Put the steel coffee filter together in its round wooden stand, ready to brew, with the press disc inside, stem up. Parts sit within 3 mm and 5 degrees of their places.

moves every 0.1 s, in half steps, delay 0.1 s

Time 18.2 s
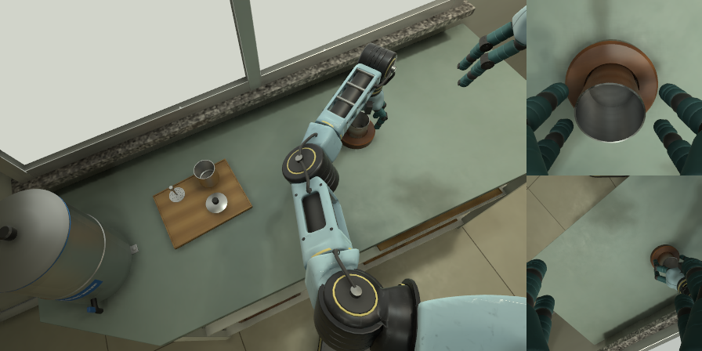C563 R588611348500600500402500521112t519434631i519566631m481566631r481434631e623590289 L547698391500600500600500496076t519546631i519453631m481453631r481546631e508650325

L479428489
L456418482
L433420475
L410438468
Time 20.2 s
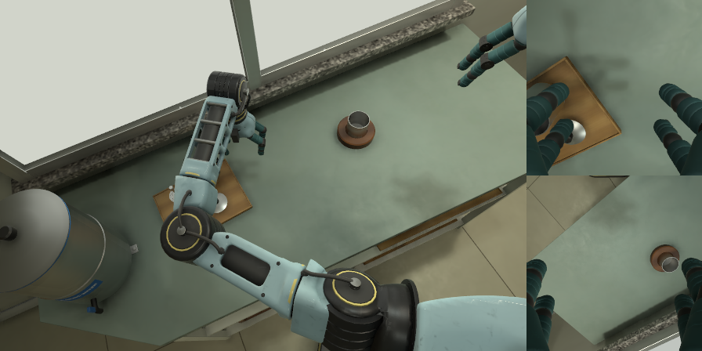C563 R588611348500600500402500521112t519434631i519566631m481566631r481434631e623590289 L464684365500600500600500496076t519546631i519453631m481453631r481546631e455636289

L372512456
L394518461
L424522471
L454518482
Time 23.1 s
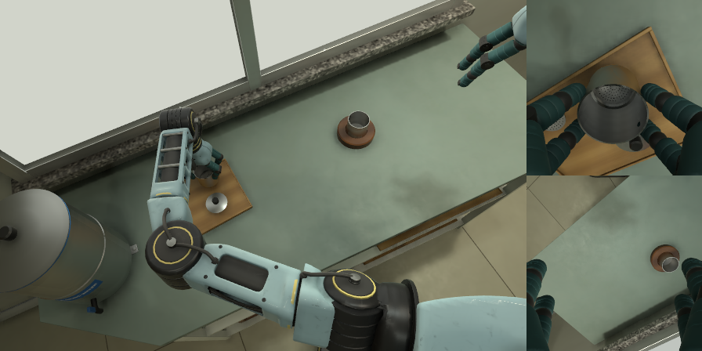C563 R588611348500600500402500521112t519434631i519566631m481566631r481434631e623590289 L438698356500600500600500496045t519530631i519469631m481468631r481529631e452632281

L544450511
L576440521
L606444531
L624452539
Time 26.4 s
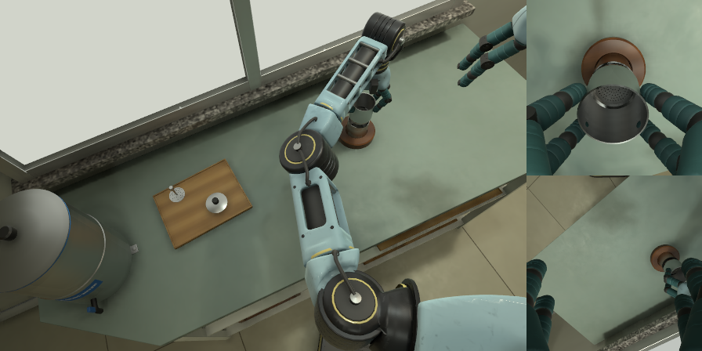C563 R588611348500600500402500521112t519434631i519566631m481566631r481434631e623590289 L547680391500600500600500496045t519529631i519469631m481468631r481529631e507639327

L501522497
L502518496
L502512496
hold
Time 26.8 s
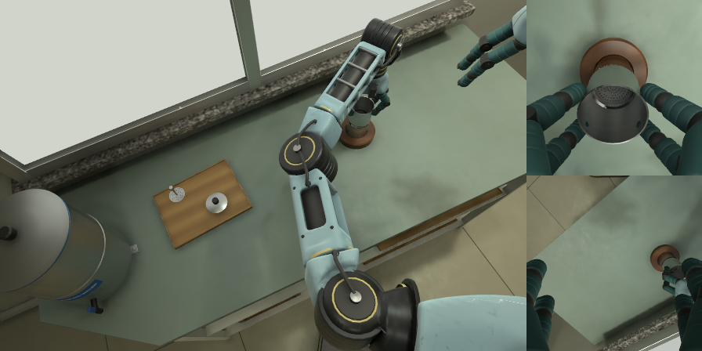C563 R588611348500600500402500521112t519434631i519566631m481566631r481434631e623590289 L547683391500600500600500496045t519529631i519469631m481468631r481529631e507641327

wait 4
Lt500498499i500504499m500504499r500496499
Lt500501500i500499500m500499500r500501500
Lt500502500i500498500m500498500r500502500
Lt500504500i500496500m500496500r500504500
Lt500508500i500493500m500493500r500508500
Li500493500m500493500r500508500
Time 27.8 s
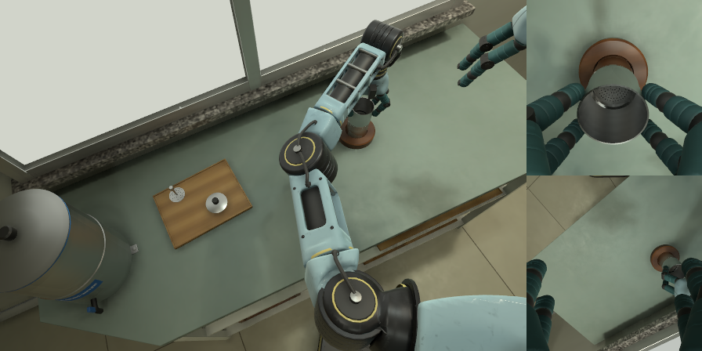C563 R588611348500600500402500521112t519434631i519566631m481566631r481434631e623590289 L547684391500600500600500496049t519532631i519467631m481466631r481531631e507641327

Li500497500m500497500r500505500
Lt500501500
L500490496
L500474496
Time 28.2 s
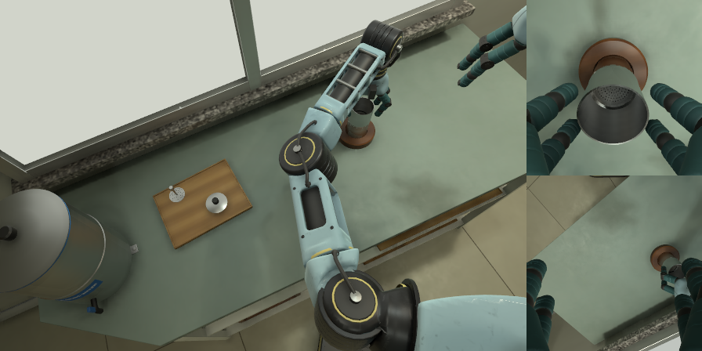C563 R588611348500600500402500521112t519434631i519566631m481566631r481434631e623590289 L547684391500600500600500496061t519538631i519462631m481461631r481538631e507641327

L494452494
L486430492500504500500
L462426484
L429440473500506500500e436476488
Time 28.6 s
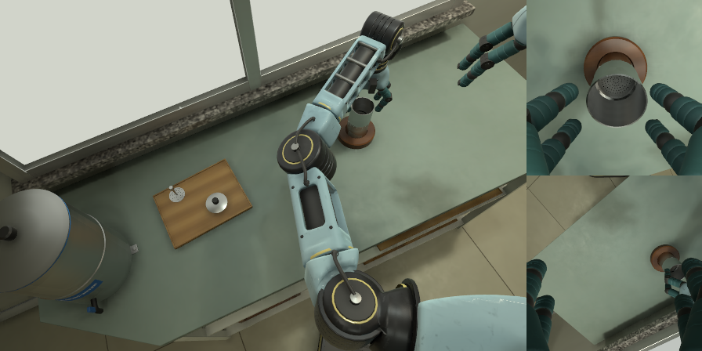C563 R588611348500600500402500521112t519434631i519566631m481566631r481434631e623590289 L546677391500600500600500495060t519538631i519462631m481461631r481538631e506639327

L398464464500506500500e406490473
L377490456498508501500
L365508451498508501500
L361516449498508501500
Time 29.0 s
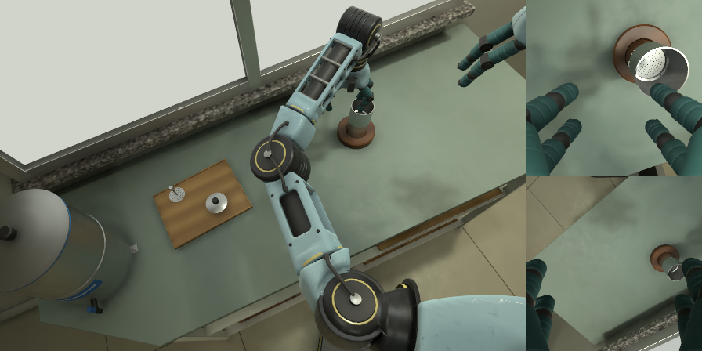C563 R588611348500600500402500521112t519434631i519566631m481566631r481434631e623590289 L530671386500600501600500492060t519538631i519462631m481461631r481538631e493637324

L358520448
L358520448498506501500
L358520448498506501500
L358520448498508501500
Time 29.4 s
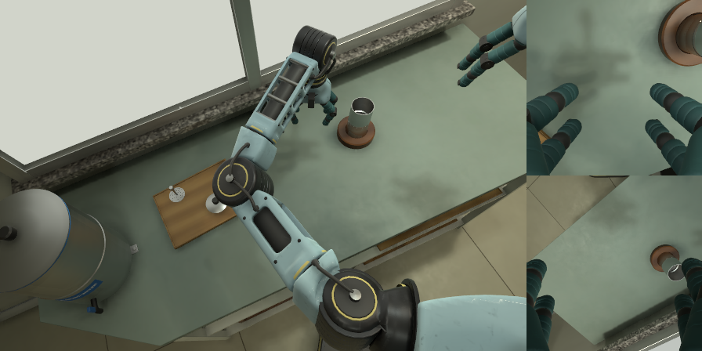C563 R588611348500600500402500521112t519434631i519566631m481566631r481434631e623589289 L509674379500600501599500488060t519538631i519462631m481461631r481538631e476639314

L359520450498508501500
L359518450498508501500
L359518450
L359520450500506500500
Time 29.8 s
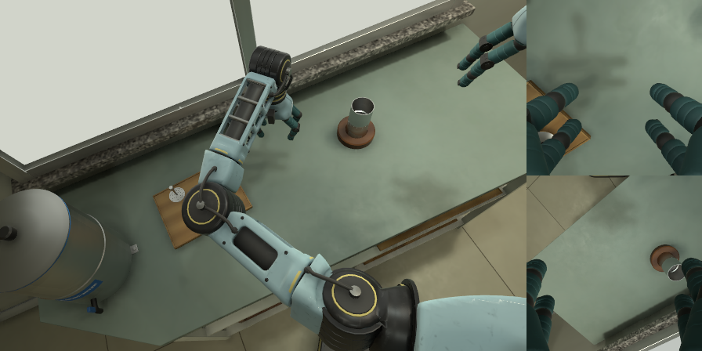C563 R588611348500600500402500521112t519434631i519566631m481566631r481434631e623590289 L487678372500600500599500484060t519538631i519462631m481461631r481538631e463638302

L361520449500506500500
L361518449500508500500
L361518449
L359518450498508501500
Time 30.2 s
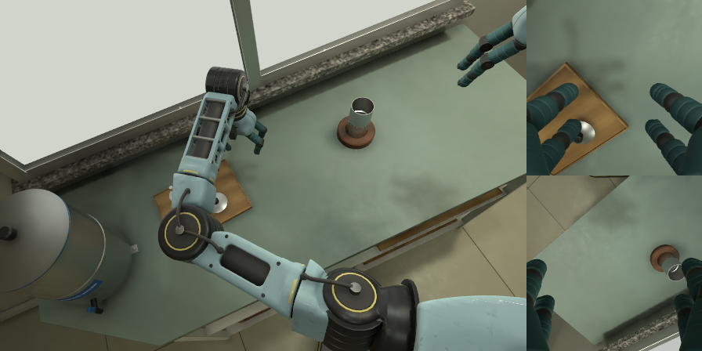C563 R588611348500600500402500521112t519434631i519566631m481566631r481434631e623590289 L465681365501600500598499480060t519538631i519462631m481461631r481538631e456634290

L359518450
L360518452501506502500
L359518450501506502500
L359518450501508502500
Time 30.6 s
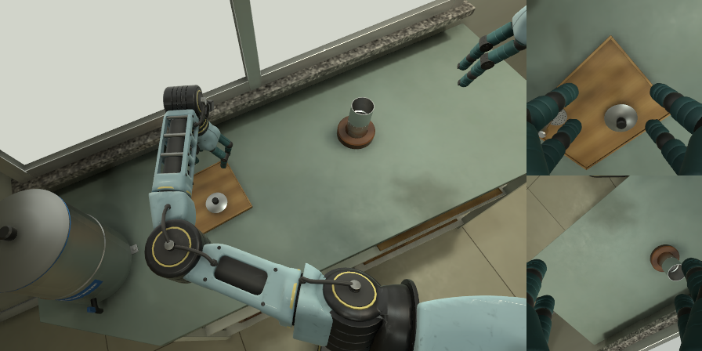C563 R588611348500600500402500521112t519434631i519566631m481566631r481434631e623590289 L443685358501600500597499477060t519538631i519462631m481461631r481538631e452631282

L365522451501508502500
L376524454499508503500
L403528463
L435530474499506503500
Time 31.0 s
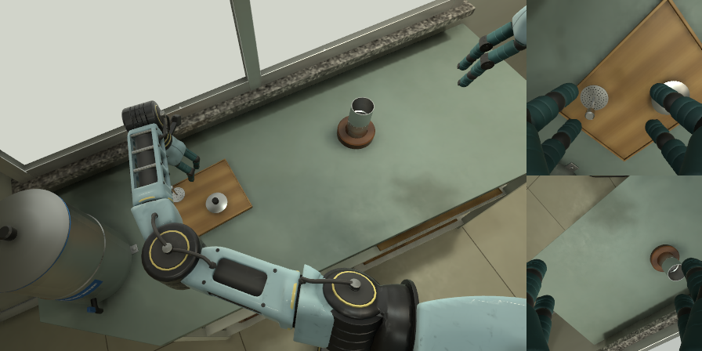C563 R588611348500600500402500521112t519434631i519566631m481566631r481434631e623590289 L422688351501600500596499473060t519538631i519462631m481461631r481538631e452630280

L465526484
L486516492501504502500
hold
hold
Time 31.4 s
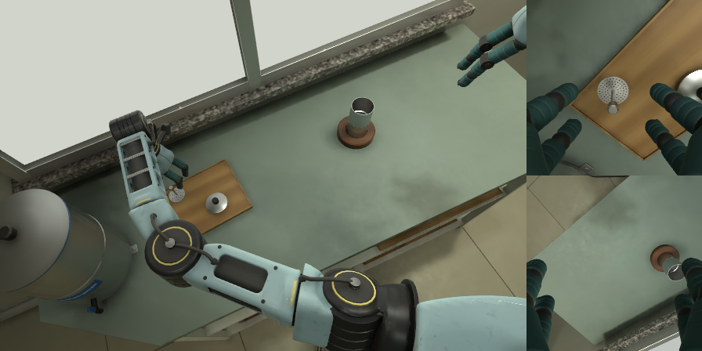C563 R588611348500600500402500521112t519434631i519566631m481566631r481434631e624590289 L415692349501600500596499471060t519538631i519462631m481461631r481538631e452632281

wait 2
L502506499t500488500i500512500m500512500r500488500
L502514499
L503524498t500488500i500512500m500512500r500488500
L503528498501500502500t500495500i500510500m500511500
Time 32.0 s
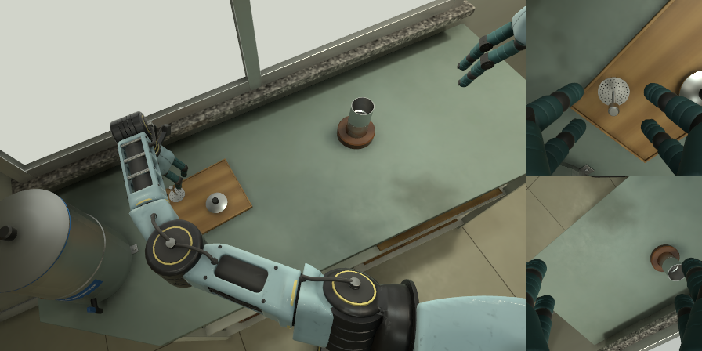C563 R588611348500600500402500521112t519434631i519566631m481566631r481434631e623590289 L415693349500600500596500470045t519530631i519469631m481468631r481531631e452632281

L502526496t500495500i500505500m500505500r500495500
L502518496t500496500i500505500m500505500r500495500
L502510496t500498499i500503499r500496499
Lt500495499i500509498m500508498r500491498
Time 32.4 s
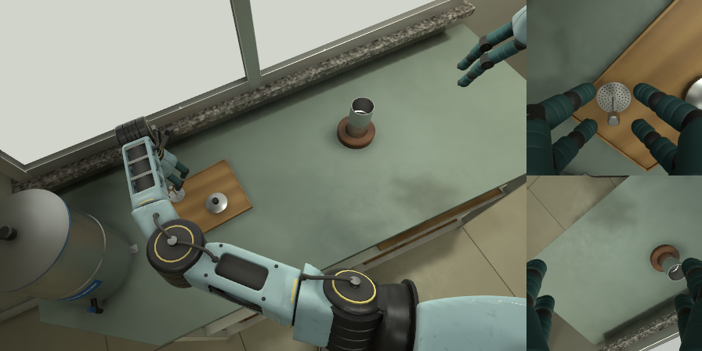C563 R588611348500600500402500521112t519434631i519566631m481566631r481434631e623590289 L415698349500600500596500470030t519523631i519477631m481477631r481524631e452632282

Lt500499500i500502500m500502500r500497500
Lt500496500i500506499m500506499r500494499
Lt500501501i500497501m500498501r500503501
hold
hold
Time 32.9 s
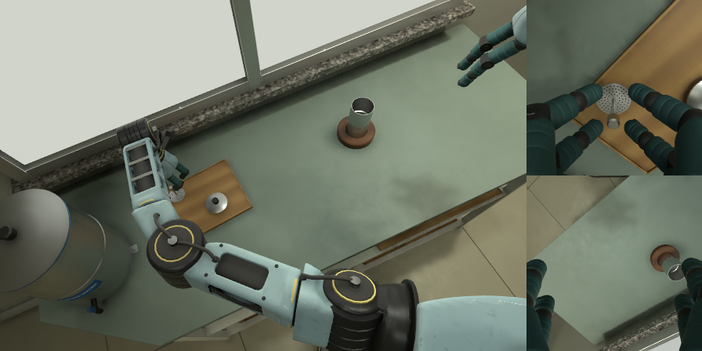C563 R588611348500600500402500521112t519434631i519566631m481566631r481434631e623590289 L415698349500600500596500470023t519520631i519481630m481481631r481519631e452632282

Lt500497502i500499503m500499503r500501503
Lt500476501i500504506m500504506r500496506
Lt500457494i500507508m500507508r500492508
Lt500449484i500509506m500509506r500491506
hold
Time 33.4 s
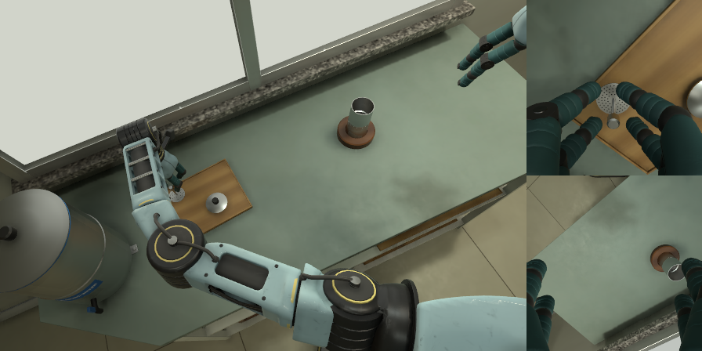C563 R588611348500600500402500521112t519434631i519566631m481566631r481434631e623590289 L415698349500600500596500470003t519501633i519482636m481482636r481518636e452632282

Li500509501r500495501
Lt499484489i500512500r500498500
Lt499487489i500513500r500498500
Lt500484488i500498500m500504500r500496500
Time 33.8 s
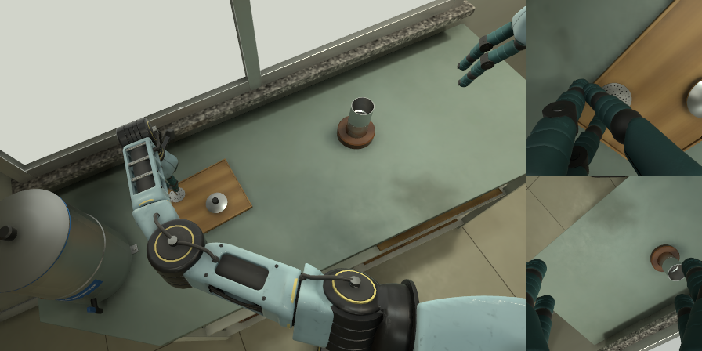C563 R588611348500600500402500521112t519434631i519566631m481566631r481434631e623590289 L415698349500600500596500470000t519481629i519470641m481486640r481513640e452632282

Lt500484488
hold
Lt500486490i500498500
Li500498500
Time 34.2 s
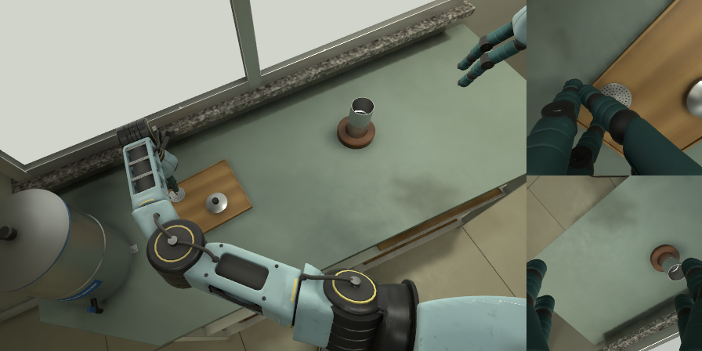C563 R588611348500600500402500521112t519434631i519566631m481566631r481434631e623590289 L415698349500600500596500470000t519476626i519463641m481487640r481513640e452632282

Li500498500
Li500498500
hold
hold
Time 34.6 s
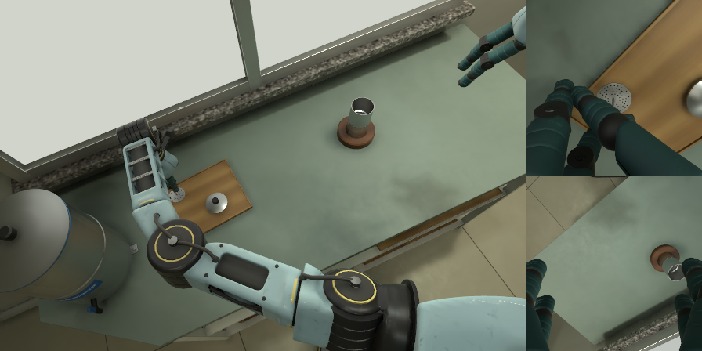C563 R588611348500600500402500521112t519434631i519566631m481566631r481434631e623590289 L415698349500600500596500470000t519471623i519455640m481487640r481513640e452632282

hold
L506484499
L515466502
L543446513
L576432524500500500500
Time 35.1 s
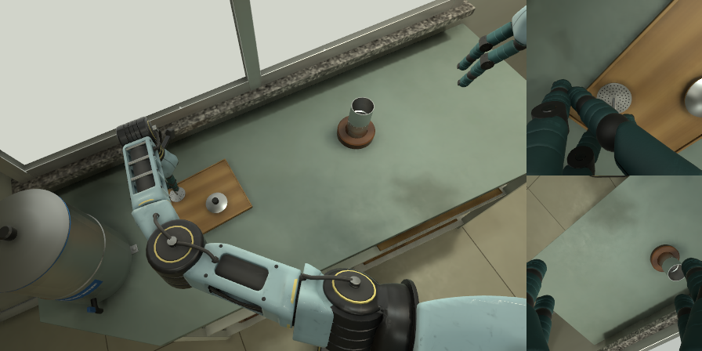C563 R588611348500600500402500521112t519434631i519566631m481566631r481434631e623590289 L416697349500600500595500470001t519470622i519453639m481486640r481513640e452632281

L605434534
L626442540
L636452546
L641460547
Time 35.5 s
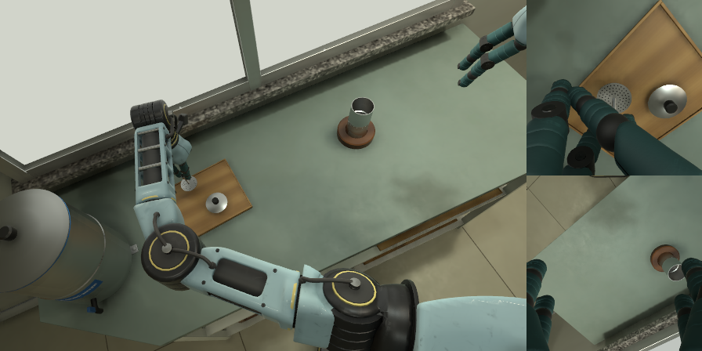C563 R588611348500600500402500521112t519434631i519566631m481566631r481434631e623590289 L429687354499600500595501470001t519470622i519453639m481486640r481513640e452630280

L645464550
L645466550
L645464550
L644464548
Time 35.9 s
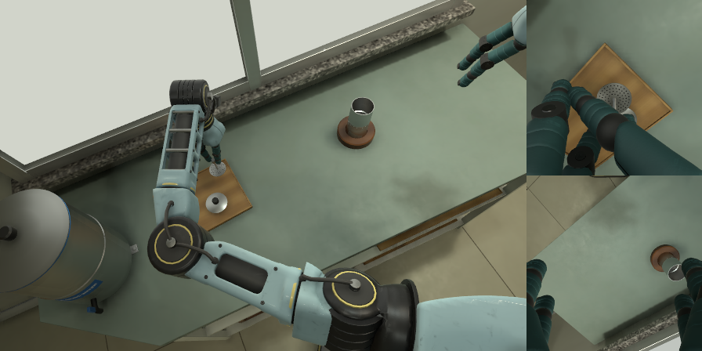C563 R588611348500600500402500521112t519434631i519566631m481566631r481434631e623590289 L451682362499600500595501470001t519470622i519453639m481486640r481513640e453632285

L644466548e539522575
L644466548
L644466548
L644464548
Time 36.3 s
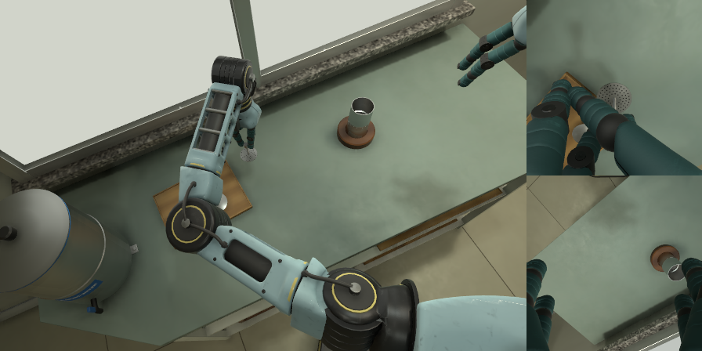C563 R588611348500600500402500521112t519434631i519566631m481566631r481434631e623590289 L473677369500600500596500470001t519470622i519453639m481486640r481513640e459636295

L644464548
L644466548
L644466548e588492582
L644466548e592474577
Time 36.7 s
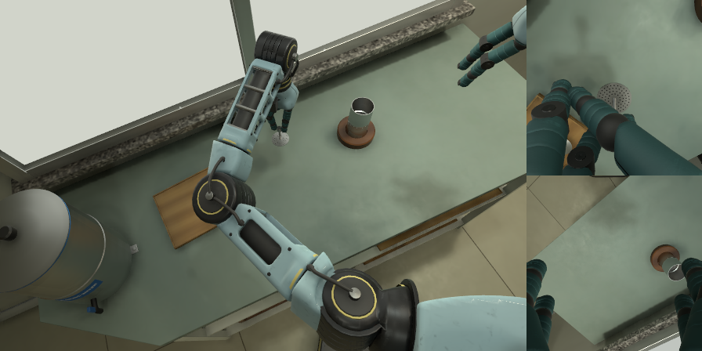C563 R588611348500600500402500521112t519434631i519566631m481566631r481434631e623590289 L495672377500600500596500470001t519470622i519453639m481486640r481513640e469638308

L646466547e599464573
L644464548e606460566
L644464548e618458559
L642466549e630460552
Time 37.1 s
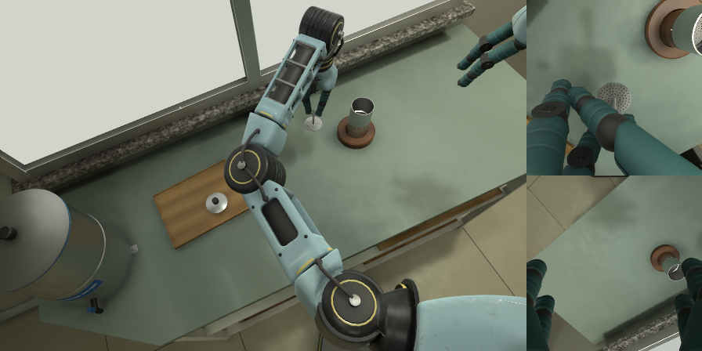C563 R588611348500600500402500521112t519434631i519566631m481566631r481434631e623590289 L517667385500600499595500470001t519470622i519453639m481486640r481513640e484634320

L639472547e642464544
L629480543
L604494532
L574506521
